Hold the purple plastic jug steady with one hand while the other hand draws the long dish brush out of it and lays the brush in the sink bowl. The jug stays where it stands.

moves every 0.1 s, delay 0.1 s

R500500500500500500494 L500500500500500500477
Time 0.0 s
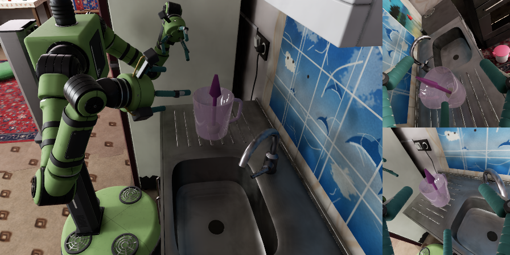C536 R486578400567532567574477437102e414621360 L487586490515542410401508487102e450626544

R503503504500500501500 L504502499501501497500e499499504
R508508510501501502487 L511505497502503492460e498498511
R516517522502503506500 L523511496504507484473e498494520
R525525534504505510497 L535517495507510475481e501491518
R530530544504506514500 L545522495511513468500e506489510
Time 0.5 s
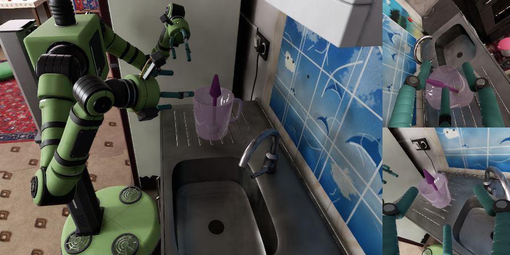C536 R491583407567534566573483434087e415621360 L494589488516543411403526495046e449624549

R532531549504508517500 L549524496514515465500
R527527547504509518500 L545523498516514467500
R521520543503510518500e533466485 L537519500515512472500
R516515540503510517500 L530516502515511476500
R512512538502512517500e547474501 L526515503514510479500
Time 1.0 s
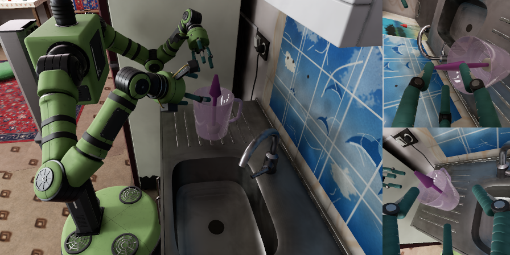C536 R502594428564549559565506425087e427608354 L512599487520554418427564524045e454618549

R509511537501514516500e555488515 L523514503514510480500
R506508537500515515500 L522514502514510481500
R505508541499516513500 L522514502515511480500
R502510549498520511500 L524516501517514476500
R500514557496523507500 L525517501520516473500
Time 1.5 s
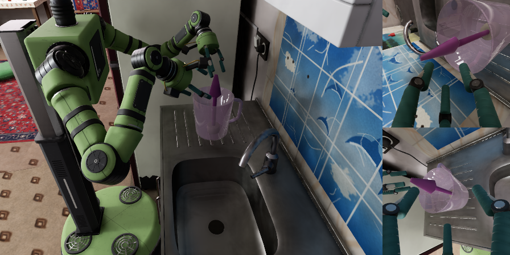C536 R506599446564563544542519411087e454607368 L523606488526564428457574551045e458613550

R499518561496524500500e560495576 L524519500521518471500
R499520556495521495500e546487566 L521516499520517473500
R499518543496516492500e531484547 L514513498515514479500
R499513528498510493500e519487531 L509508497510510485500
R500508513
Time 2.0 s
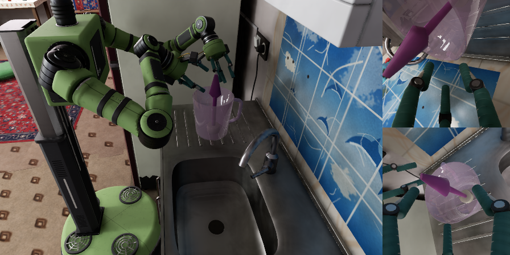C536 R506606469577561519515512402087e475603396 L531612488535571439500565576045e460610549

L502501499502502497500
L500500500
hold
hold
R505503503e501495498 L502512498
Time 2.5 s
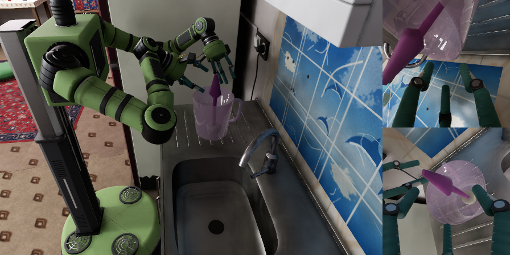C536 R506607470578560518514512402087e475602397 L532613487536571440503564577045e460610550

R513506507e504488497 L505524496
R527512509e505481494 L506537492
R536517510e503487495 L507539491
R537517509e501494497 L505533492
R530514507500499500500 L503523495500499500462
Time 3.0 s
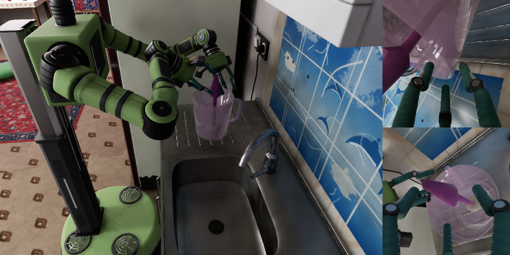C536 R517613473577561518513512402087e477597396 L534627484536571440503564577045e457616547

R520509505 L501511497
R511505503 L500505499
R505503502
hold
hold
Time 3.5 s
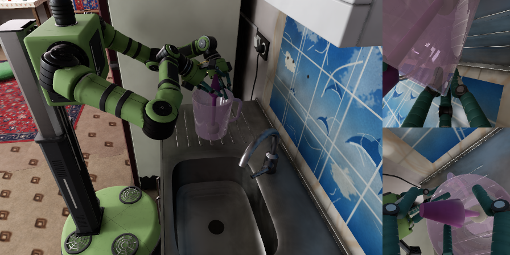C536 R523615475577560519514512402087e477597396 L535630484536571440502564577013e456617546

R500500500500500500460
R500500500500500500460
R500500500500500500460
R500500500500500500460
R500500500500500500460
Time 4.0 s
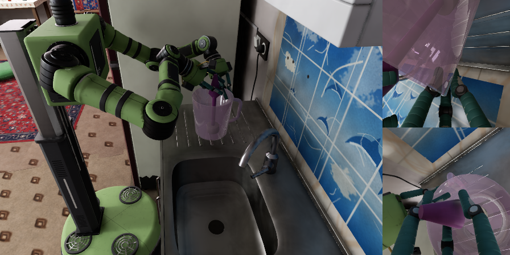C536 R523615475577560519514512402032e477598396 L535630484536571440502564577013e456617546

R500500500500500500468
hold
hold
R500493500
R500485500
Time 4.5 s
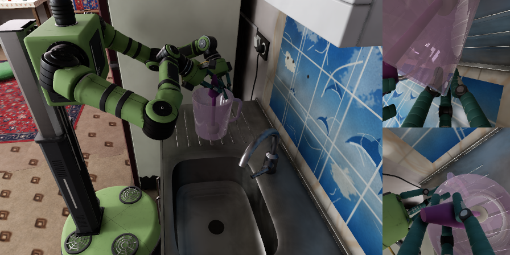C536 R523615475577561519514512402024e477598396 L535630484536571440502564577013e456617546

R500469500 L500500500500500499500
R501457500
R501445500e510468507
R500441500e510455504
R500439499e508451503
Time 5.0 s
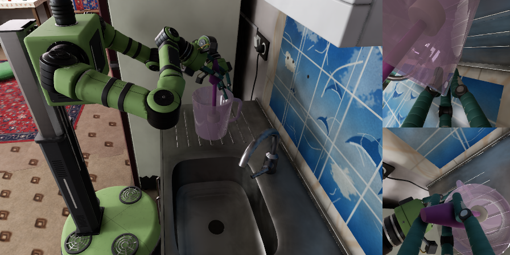C536 R523596475577561519515512402024e480586398 L535629484536571440502564577013e456617546

R500439497e505456505 Le500502499
R500442495e502458503 Le499502500
R500447494e499459501
R500459494e497466497
R501473494
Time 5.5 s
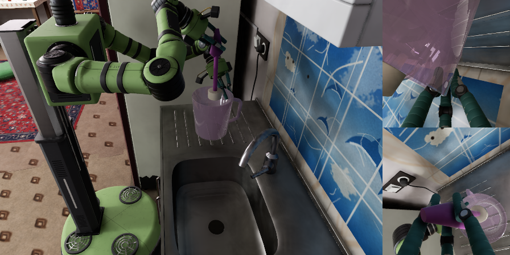C536 R523571473577561519514512402024e481566399 L534629484536571440502564577013e456617546

R501487496
hold
hold
hold
hold
R500499492497500501500
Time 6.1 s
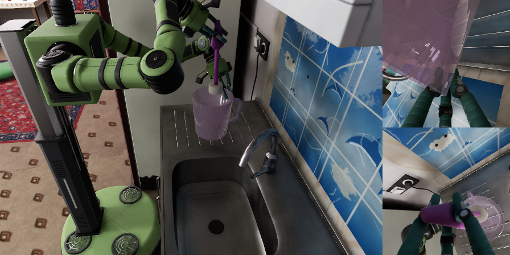C536 R523567472577560519515512402024e481564399 L534629484536571440502564577013e456617546

R500498482494499502500
R500501466488498503500e490488475
R499508455484496505500e486488468
R499518448481495506500e484495463
R498527448480494508500e485504467
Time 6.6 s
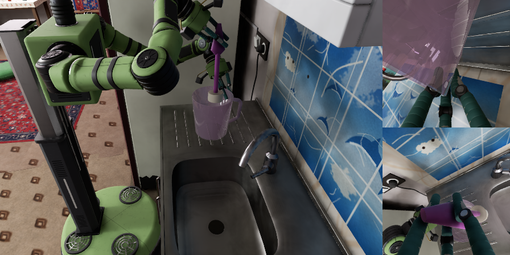C536 R523570457573567510518494402024e476561388 L534629484536571440502564577013e456617546

R499537451479494508500e486510470
R499543455480494509500
R499549458481494509500
R498552460481493510500
R498554462482492511500
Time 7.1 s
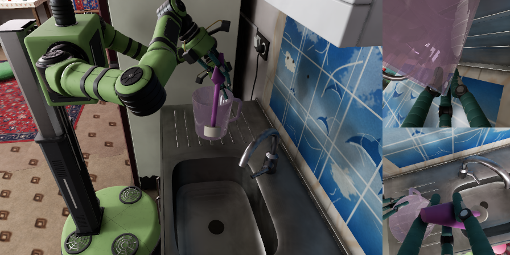C536 R522589436563577494531468410024e470567375 L535629484536571440502564577013e456617546

R499556464483492511500
R499557467484493511500
R498559469484493511500
R498559471485492511500
R498560472485492512500
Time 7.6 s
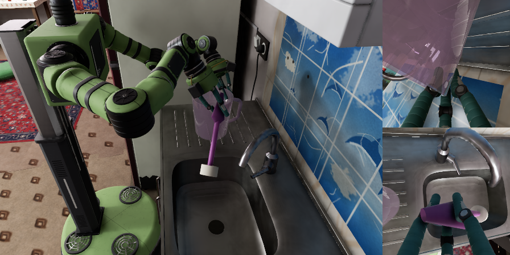C536 R521613422552583482546455424024e466575369 L535629484536571440502564577013e456617546

R499560473486492512500e496515497
R498560475486492512500e498514499
R499561476487491513500
R498561477487491513500
R499562478488491514500
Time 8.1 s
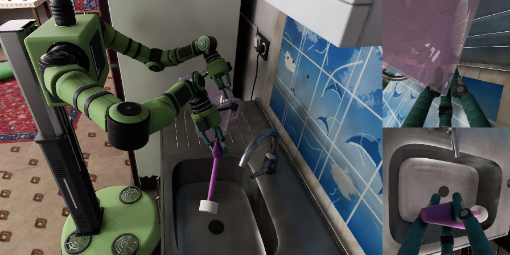C536 R521643409537587468567451444024e464584368 L534629484536571440502564577013e456617546

R498562479488491514500
R499562480488491514500
R499562481489491514500
R499562482489490515500
R499561484490490516500
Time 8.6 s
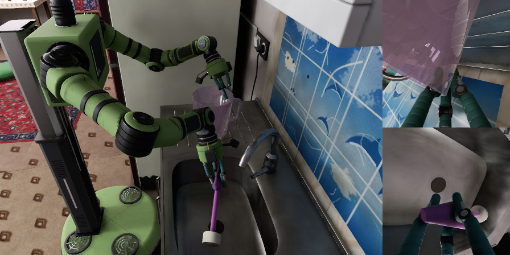C536 R520672400522587456584460463024e467595376 L534629484536571440502564577013e456617546

R499558486490490516500
R500552488491492515500
R500542491493493512500
R500531494495495509500
R500520496497496506500
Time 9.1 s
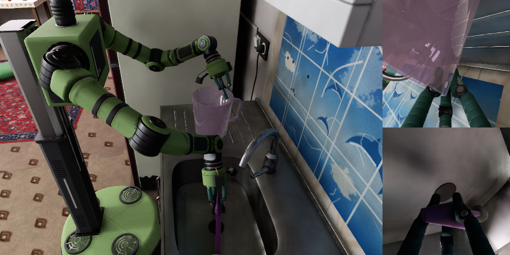C536 R520694395509584447595476478024e470606389 L535629484536571440502564577013e456617546

R500511499498498504500
R500505500
hold
hold
R500500500
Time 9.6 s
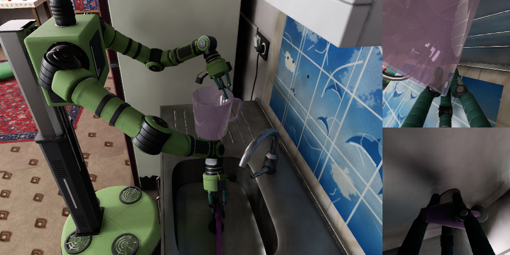C536 R520697394507583445596479481024e471608393 L534629484536571440502564577013e456617546

hold
R500500500501500500510
R500500500501500500509
R500499500501500500521
R500499500
R500497500 L500501500500500499533
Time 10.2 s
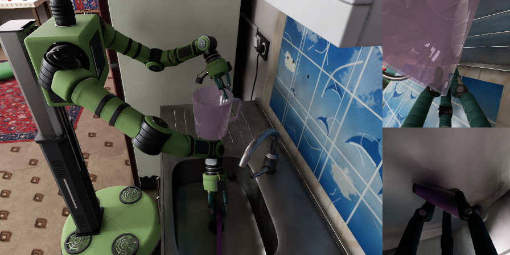C536 R520697394507584445596479481038e471608392 L534629484536571440502564577013e456617546

R499493502
R500484501
R499469502501500500500
R498456503502500501500 L500498500
R497445503503500501500 L500494501
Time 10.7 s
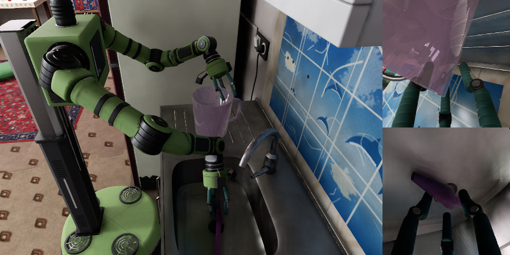C536 R520690395507584446596479481046e471602386 L535630484537571440502564577046e456617546

R497441504503500501500 L499487502500500501500
R497439504503500501500e498465478 L497475505
R497439505503501501500 L495465508501500501500
R497441504502501501500 L494458511501501501500
R497446504502501501500 L494459512501501502500
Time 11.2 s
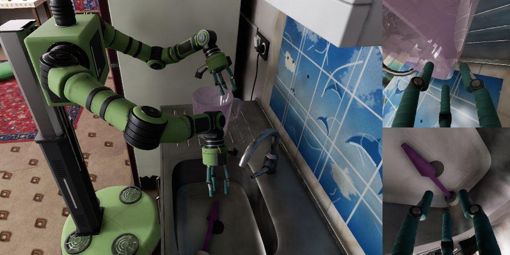C536 R519666397507587450596481480046e470590378 L534622485536571440502564577046e458614548

R498458502 L495467510
R499471502501500501500 L497478506
R499486501 L498489503
hold
hold
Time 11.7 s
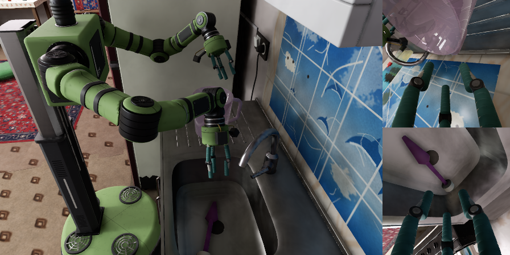C536 R518648398506588452596482479046e469582374 L532608489534573440501563578046e461607550

hold
R500500500
hold
hold
hold
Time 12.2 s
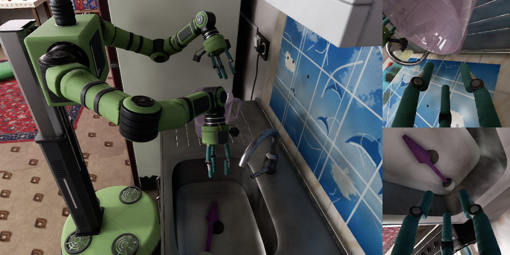C536 R517648398506588452596483479046e469582374 L531608489534573440501563578046e461607550

hold
hold
hold
hold
hold
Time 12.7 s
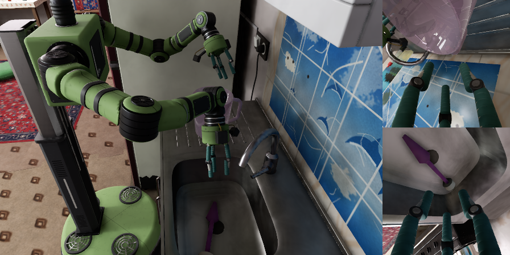C536 R518648398506588452596482479046e469582374 L531608489534573440501563578046e461607550

hold
hold
hold
hold
hold
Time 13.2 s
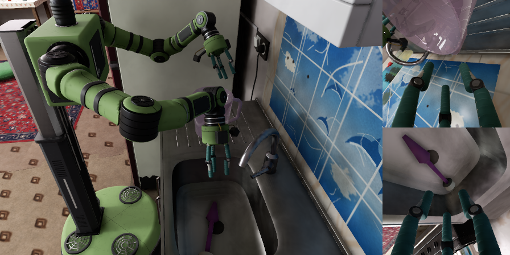C536 R518648398506588452596482479046e469582374 L531608489534573440501563578046e461607550

hold
hold
hold
hold
hold
hold
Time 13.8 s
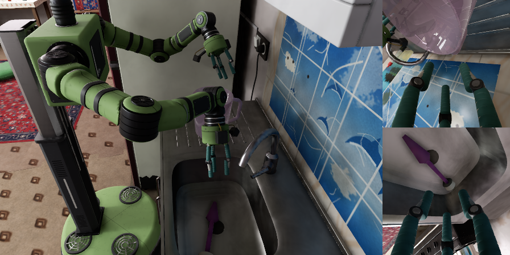C536 R518648398506588452596482479046e469582374 L531608489534573440501563578046e461607550

hold
hold
hold
hold
hold
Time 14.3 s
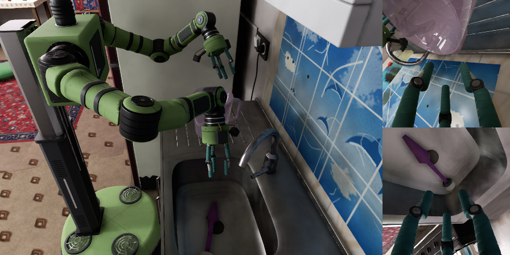C536 R518648398506588452596482479046e469582374 L531608489534573440501563578046e461607550

done
